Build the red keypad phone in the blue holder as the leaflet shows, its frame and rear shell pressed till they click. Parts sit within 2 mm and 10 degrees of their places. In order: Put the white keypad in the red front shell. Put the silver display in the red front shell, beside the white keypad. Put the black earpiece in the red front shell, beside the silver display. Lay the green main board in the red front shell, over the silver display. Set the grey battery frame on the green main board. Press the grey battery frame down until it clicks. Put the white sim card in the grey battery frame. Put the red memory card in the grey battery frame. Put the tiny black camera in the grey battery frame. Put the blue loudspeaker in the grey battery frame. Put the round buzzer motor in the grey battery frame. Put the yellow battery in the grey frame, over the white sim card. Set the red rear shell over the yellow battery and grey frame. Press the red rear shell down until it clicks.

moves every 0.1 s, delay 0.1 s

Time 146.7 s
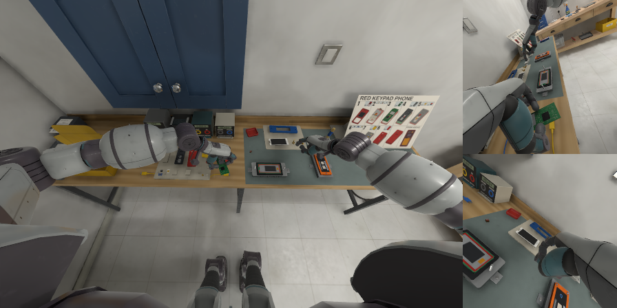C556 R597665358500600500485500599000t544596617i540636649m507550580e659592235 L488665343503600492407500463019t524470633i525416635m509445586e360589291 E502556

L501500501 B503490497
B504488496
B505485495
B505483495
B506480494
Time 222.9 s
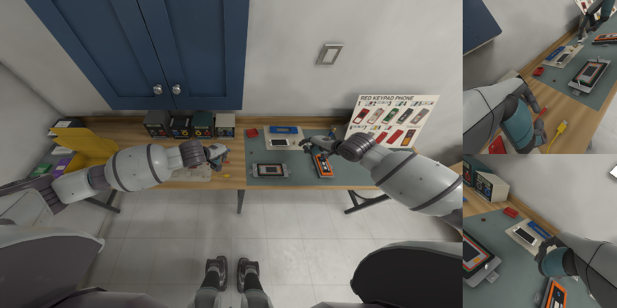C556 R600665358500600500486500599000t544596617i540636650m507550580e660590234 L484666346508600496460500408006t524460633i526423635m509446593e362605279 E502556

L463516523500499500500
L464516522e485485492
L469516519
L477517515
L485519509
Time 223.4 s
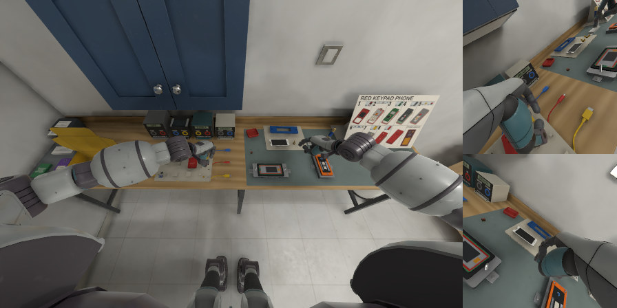C556 R600665358500600500486500599000t544596617i540636650m507550580e660590234 L467674357508600496461500408006t524460633i526423635m509446593e355598276 E502556

L493515504
L497511501
L500506500
L500503500
hold
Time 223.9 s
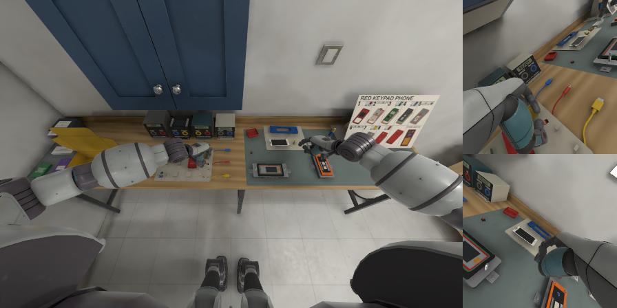C556 R600665358500600500486500599000t544596617i540636650m507550580e660590234 L463681359508600496461500408006t524460633i526423635m509446593e355599274 E502556

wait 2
L502504499
L503509498
L504514498500499500500
L504514499
L503512499
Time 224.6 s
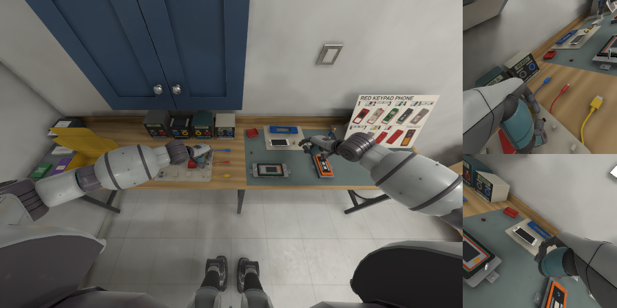C556 R600665358500600500486500599000t544596617i540636650m507550580e660590234 L464684359508600496462500408006t524460633i526423635m509446593e356601274 E502556

L500509499
hold
L500502500
hold
hold
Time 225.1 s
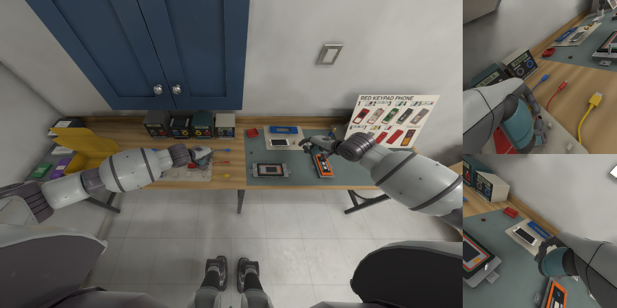C556 R600665358500600500486500599000t544596617i540636650m507550580e660590234 L465688358508600497462500408006t524460633i526423635m509446593e358603274 E502556

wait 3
L500501500
L500502500
hold
L500502500
hold
hold
Lt500497500i500503500
Lt500496500i500504500
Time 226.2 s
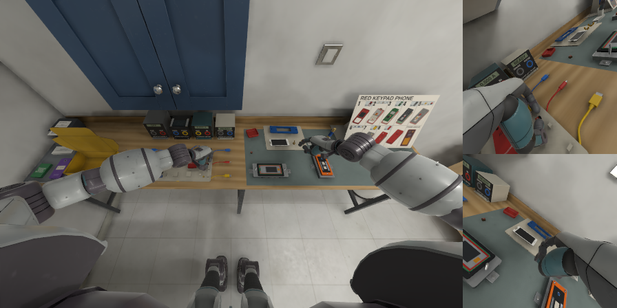C556 R600665358500600500486500599000t544596617i540636650m507550580e660590234 L465688359508600497462500408005t524460633i526423635m509446593e358603274 E502556

L500501500t500496500i500505500
L500501499t500497500i500504500
Lt500497500i500504500
Lt500497500i500504500
Lt500497500i500504500
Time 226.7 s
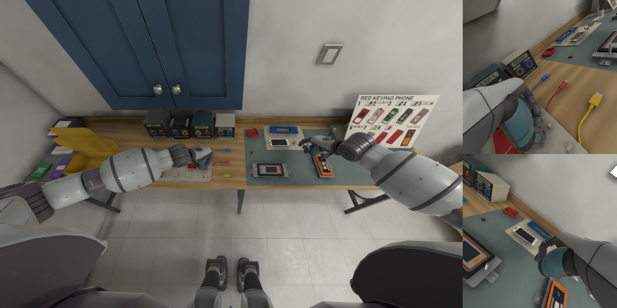C556 R600665358500600500486500599000t544596617i540636650m507550580e660590234 L465688359508600497462500408000t524455633i527429635m509446593e358604273 E502556

Lt500500499i500501500
Li500501499m500500498
Lm500500497
Lt500498500i500502500m500500496
Li500502500
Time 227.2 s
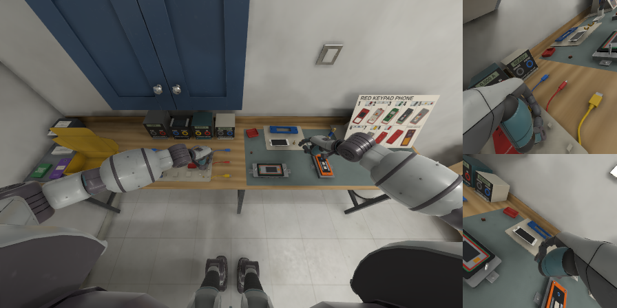C556 R600665358500600500486500599000t544596617i540636650m507550580e660590234 L465688358508600497462500408000t524456633i527429635m509446591e358603273 E502556

hold
Lm500500499
hold
L500500500
L500495500
L500487500
L503475500
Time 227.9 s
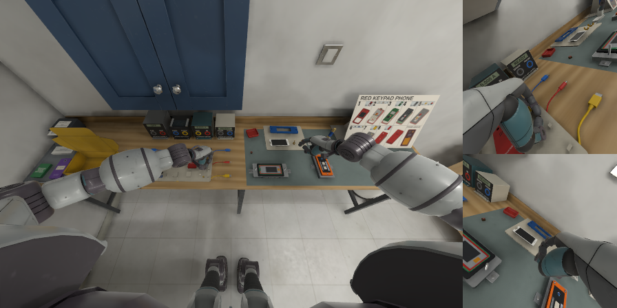C556 R600665358500600500486500599000t544596617i540636650m507550580e660590234 L465687358508600497462500408000t524455634i527429636m509446588e358603273 E502556

L509469499500501500500
L524471496500505500500
L538477494500511500500
L549482493500520500500e518498531
L552485493500528500500
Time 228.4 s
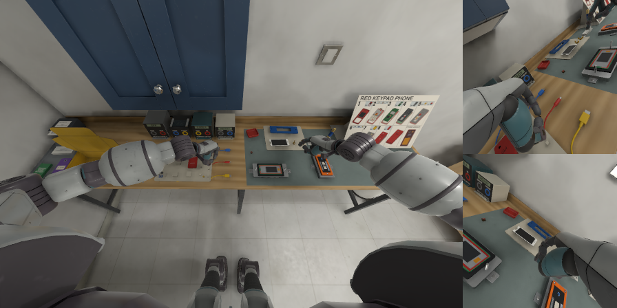C556 R600665358500600500486500599000t544596617i540636650m507550580e660590234 L476674357508600496453500412000t524455634i527429636m509446588e359601278 E502556

L552488494499532499500
L550489494499532499500
L546489494499528499500
L542490494499523499500
L535492495499516499500
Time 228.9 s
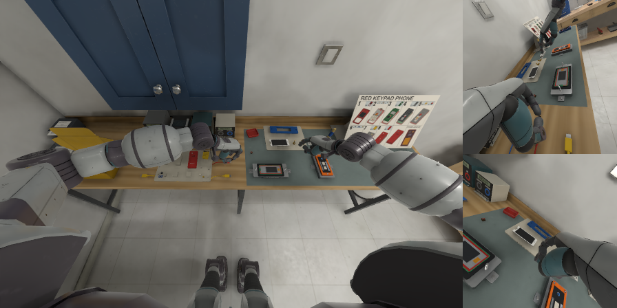C556 R600665358500600500486500599000t544596617i540636650m507550580e660590233 L501668353504600493415500447000t524455634i527429636m509446588e371597297 E502556

L528493496500509500500e520498519
L519495497500504500500
L512497498
L506499499
hold
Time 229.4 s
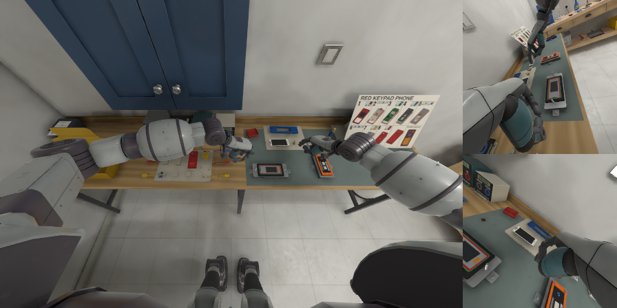C556 R600665358500600500486500599000t544596617i540636650m507550580e660590234 L512665351503600492410500457000t524455634i527429636m509446588e380597306 E502556

L500500500
hold
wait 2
B501498499
B501495499
B502492498
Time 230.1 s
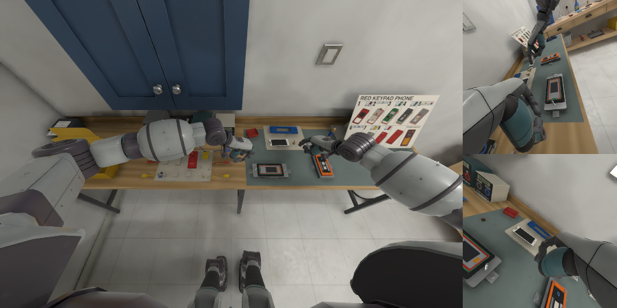C556 R600665358500600500486500599000t544596617i540636650m507550580e660590234 L513665351504600492410500457000t524455634i527429636m509446588e380597306 E502556

B503490497
B504488496
B504486495
B505484495
B506481494
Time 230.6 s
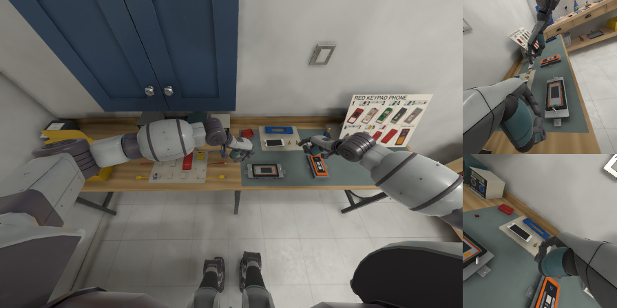C556 R600665358500600500486500599000t544596617i540636650m507550580e659590234 L512665351504600492410500457000t524455634i527429636m509446588e379597305 E502556

B506479494
B507476493
B507475492
B508473491
B509471491
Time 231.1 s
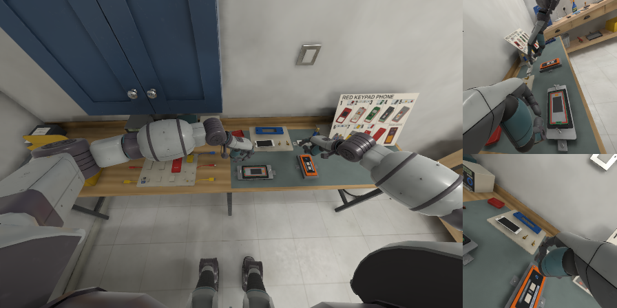C556 R600665358500600500486500599000t544596617i540636650m507550580e659590234 L512665351504600492410500457000t524455634i527429636m509446588e379597305 E502556

B510469491
B510467490
B510465489
B510464489
B510463489
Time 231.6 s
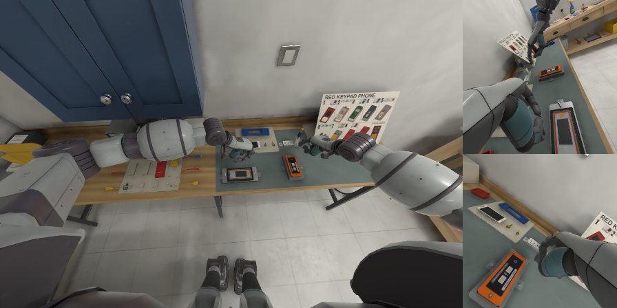C556 R600665358500600500486500599000t544596617i540636650m507550580e658590234 L512665351504600492410500457000t524455634i527429636m509446588e378597305 E502556

B511462488
B512460487
B512459487
B512458487
B512458487
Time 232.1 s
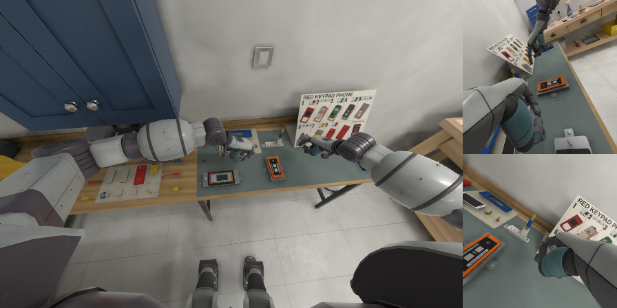C556 R600665358500600500486500599000t544596617i540636650m507550580e658590233 L512665351504600492410500457000t524455634i527429636m509446588e378597305 E502556

B513457487
B513457487
B513457487
B512457487
B512456486
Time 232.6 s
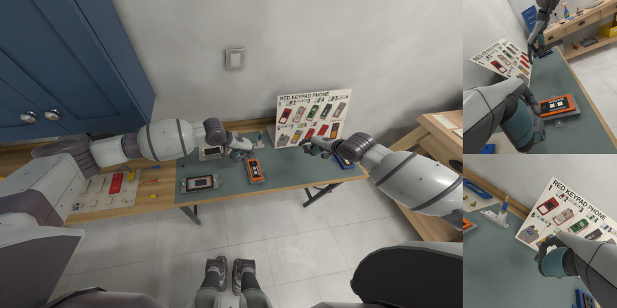C556 R600665358500600500486500599000t544596617i540636650m507550580e658590233 L512665351504600492410500457000t524455634i527429636m509446588e378597305 E502556

B512456486
B513457487
B513458487
B512458487
B512458487
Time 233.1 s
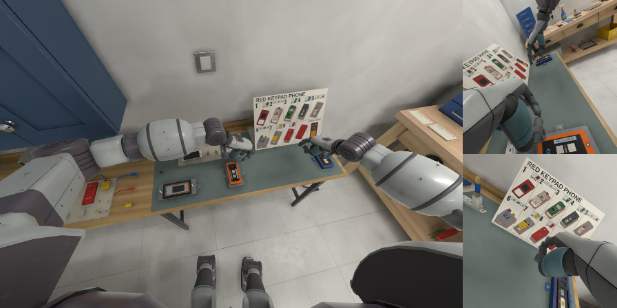C556 R600665358500600500486500599000t544596617i540636650m507550580e658590234 L512665351504600492410500457000t524455634i527429636m509446588e378597305 E502556

B512459488
B512461488
B511462488
B511463488
B510464489
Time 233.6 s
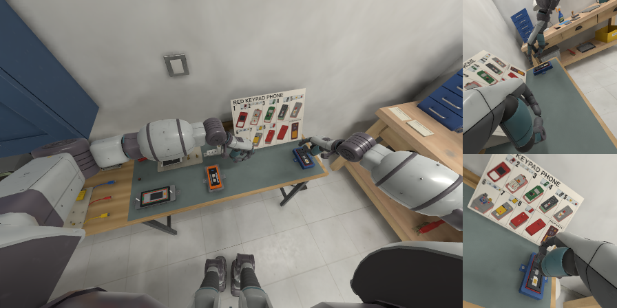C556 R600665358500600500486500599000t544596617i540636650m507550580e658590234 L512665351504600492410500457000t524455634i527429636m509446588e378597305 E502556

B510465489
B510467490
B509469490
B508471491
B508473492
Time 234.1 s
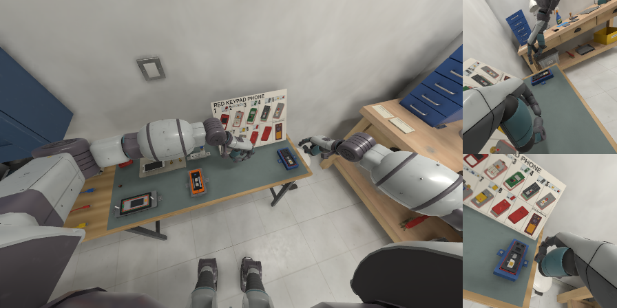C556 R600665358500600500486500599000t544596617i540636650m507550580e658590234 L512665351503600492410500457000t524455634i527429636m509446588e378597305 E502556

B508475493
B507477493
B506479493
B506481494
B505483495
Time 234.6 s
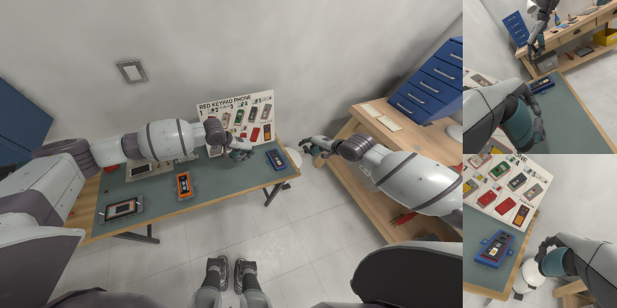C556 R600665358500600500486500599000t544596617i540636650m507550580e659590233 L512665351503600492410500457000t524455634i527429636m509446588e379597305 E502556

B504486496
B503488496
B503491497
B502493498
B502495499
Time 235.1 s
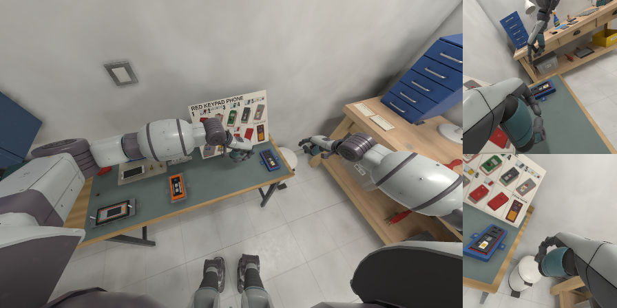C556 R600665358500600500486500599000t544596617i540636650m507550580e660590234 L512665351503600492410500457000t524455634i527429636m509446588e380597306 E502556

hold
hold
hold
hold
hold
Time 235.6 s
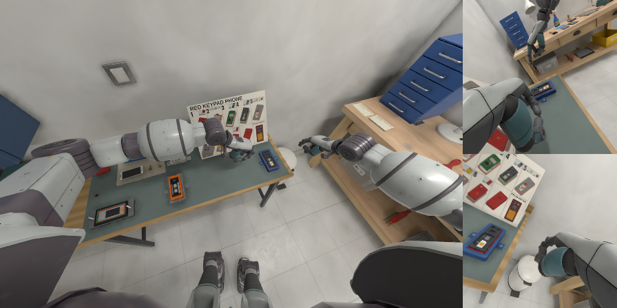C556 R600665358500600500486500599000t544596617i540636650m507550580e660590234 L512665351504600492410500457000t524455634i527429636m509446588e380597306 E502556

hold
L508502502
L517504505
L530507509
L541510512
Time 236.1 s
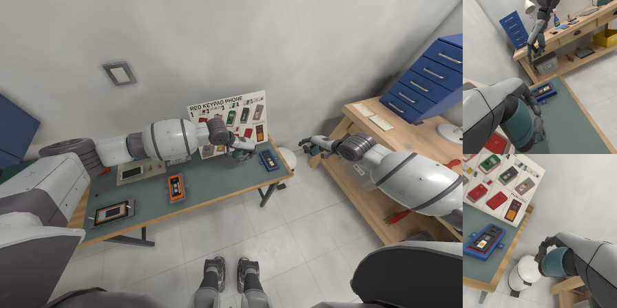C556 R600665358500600500486500599000t544596617i540636650m507550580e660590234 L517666353504600492410500457000t524455634i527429636m509446588e383598307 E502556

L550512514
L555513515e552513520
L554513516501499500500e553510518
L550513515
L540514512
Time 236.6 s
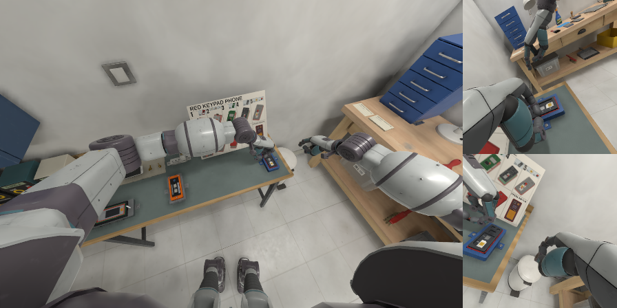C556 R600665358500600500486500599000t544596617i540636650m507550580e660590233 L542672360503600491410499457000t524455634i527429636m509446588e406604316 E502556

L529517507
L515517504
L506514502
L500508501
hold
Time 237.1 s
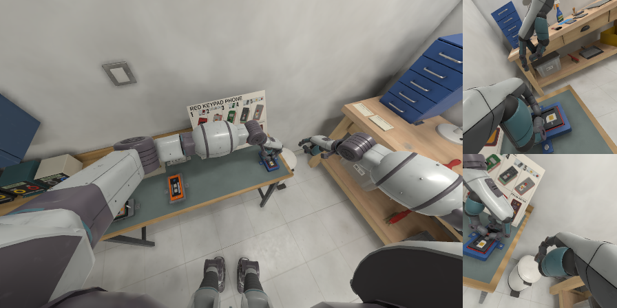C556 R600665358500600500486500599000t544596617i540636650m507550580e660590234 L552680364503600492410499457000t524455634i527429636m509446588e420609318 E502556

hold
hold
hold
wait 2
L500503500500499500500
L500505500500498500500
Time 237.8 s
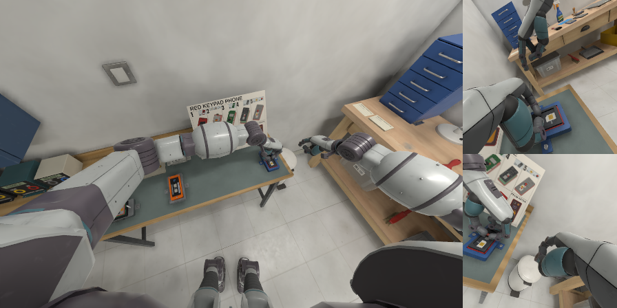C556 R600665358500600500486500599000t544596617i540636650m507550580e660590234 L552680364504600492410500456000t524455634i527429636m509446588e420609318 E502556

L500506500
L499504501
hold
hold
L500501500
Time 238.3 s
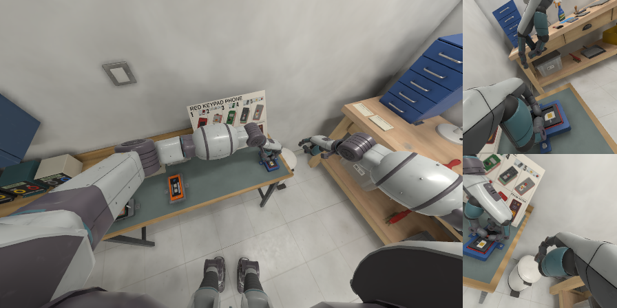C556 R600665358500600500486500599000t544596617i540636650m507550580e660590234 L552682364504600492411500455000t524455634i527429636m509446588e421610317 E502556

hold
hold
L500500500
Lt501499499i500501499
L500499500i500501500
Lt500501500i500499500
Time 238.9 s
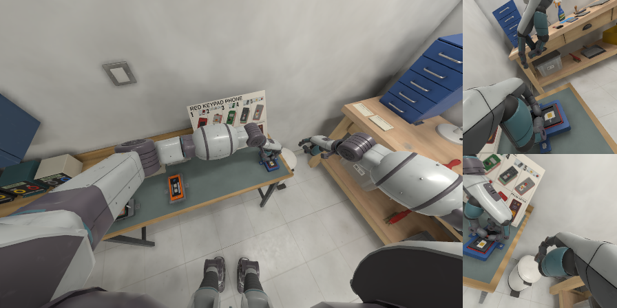C556 R600665358500600500486500599000t544596617i540636650m507550580e660590234 L552682364504600492411500455000t524455634i527430636m509446588e421610317 E502556

hold
Lt500502500i500498500
Lt500504500i500496500m500500502
Lt500502500m500500503
Lm500500504
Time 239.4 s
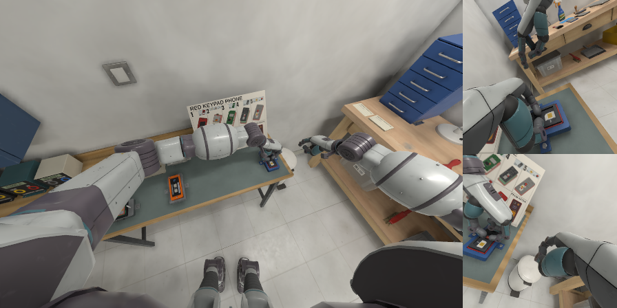C556 R600665358500600500486500599000t544596617i540636650m507550580e660590234 L552682364504600492411500455001t524458634i527427636m509446588e421610317 E502556

hold
hold
L499493500
L495486499
L483481495500498500500
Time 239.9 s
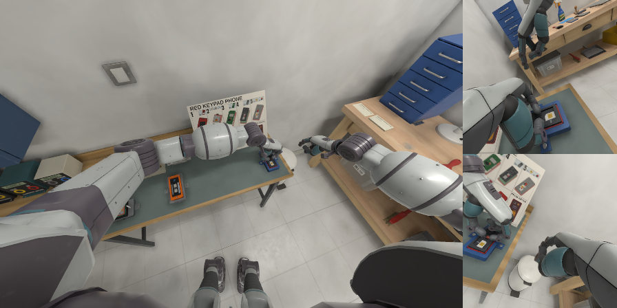C556 R600665358500600500486500599000t544596617i540636650m507550580e660590234 L552680363504600492411500455003t524458634i527425636m509446592e420610317 E502556

L469483489501495500500t500501500i499499500m500500501e465495492
L455486485502487499500t500505500i499496500
L448489483503479499500t500508500i499492500
L445492481504471499500t500511501i499490499
L446492481506465499500t500511501i499489499
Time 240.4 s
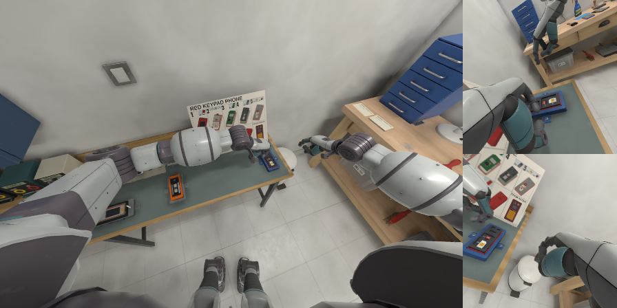C556 R600665358500600500486500599000t544596617i540636650m507550580e660590233 L533673357506600497423503437012t524464634i526419636m509446593e402611310 E502556

L449492481507462499500t500511502i498490501
L451493482507462499500t499510506i498490507e477529449
L450493483507462499500t498511511i497490512e483525453
L448493483507463499500t497509514i497490516e487522456
L450493483507468500500t499508512i499492512e488516462
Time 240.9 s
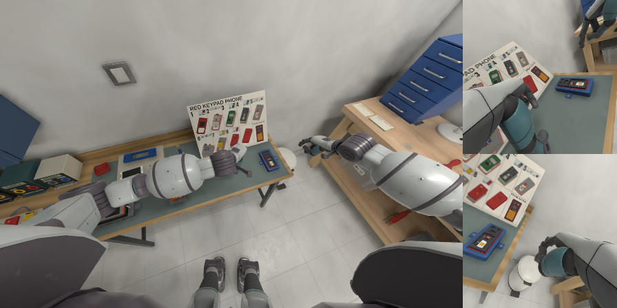C556 R600665358499600500486500599000t544596617i540636650m507550580e660590233 L506668349508599513477514404038t522482643i522401646m509446593e386624284 E502556

L454494484505474501500t502506507i500495506e488509469
L461494487503482501500t502503503i500497502e486502477
L468496490502489501500t500502500i500498500e485497483
L477499493501495501500t499502500
L485499496500498501500t498502500
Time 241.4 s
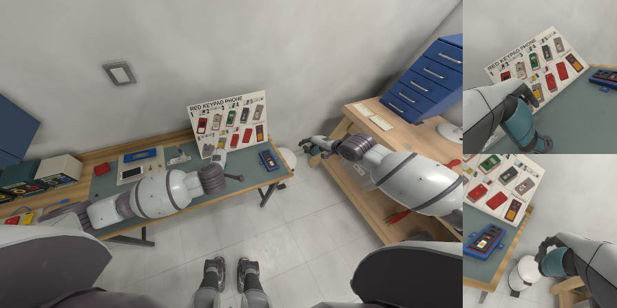C556 R600665358500600500486500599000t544596617i540636650m507550580e660590234 L486665342503598521511521403050t523489653i521393655m509446593e378627268 E502556

L493499498
hold
L500500500
hold
hold
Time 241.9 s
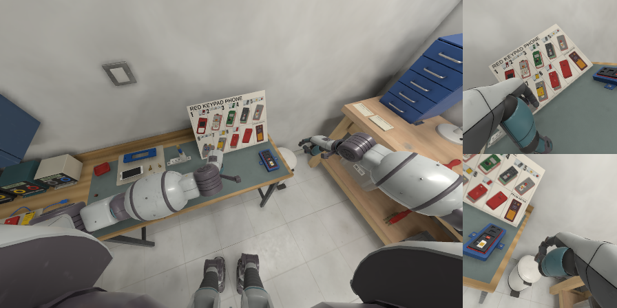C556 R600665358500600500486500599000t544596617i540636650m507550580e660590233 L483665341502598521511521403052t521491653i521393654m509446593e375626266 E502556

hold
B499502501
B498505502
B498508502
B497510503
B496512504
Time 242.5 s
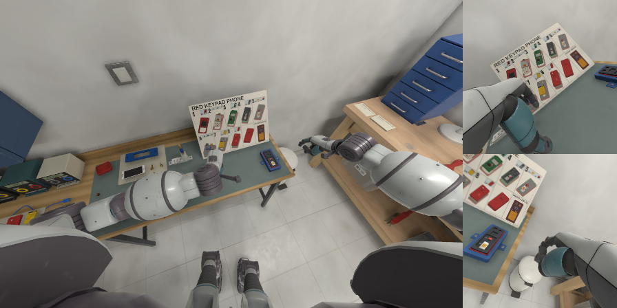C556 R600665358500600500486500599000t544596617i540636650m507550580e660590234 L483665341502598521511521403052t521491653i521393654m509446593e375626267 E502556

B495514505
B495517506
B494519507
B493521507
B492523508
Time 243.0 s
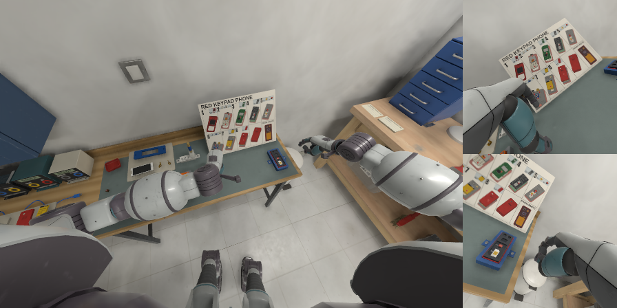C556 R600665358500600500486500599000t544596617i540636650m507550580e661590233 L483665341502598521511521403052t521491653i521393654m509446593e376626267 E502556

B491526508
B491528509
B490529510
B490531511
B489533512
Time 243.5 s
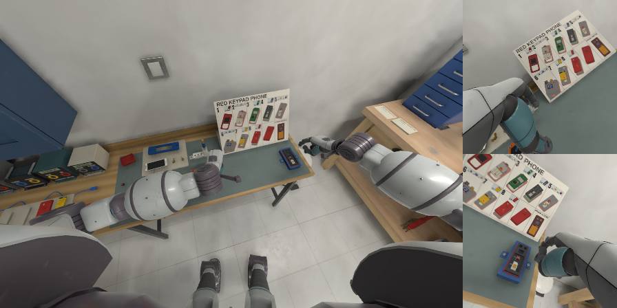C556 R600665358500600500486500599000t544596617i540636650m507550580e662590233 L483665341502598521511521403052t521491653i521393654m509446593e377626267 E502556

B489534512
B488536512
B487537512
B487539513
B487539514
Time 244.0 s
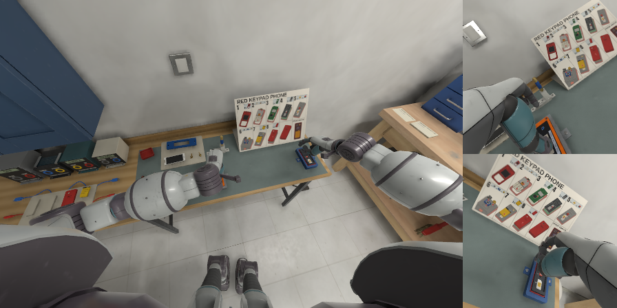C556 R600665358500600500486500599000t544596617i540636650m507550580e662590233 L483665341502598521511521403052t521491653i521393654m509446593e377626268 E502556

B486540514
B486541514
B486542514
B486543514
B485543515
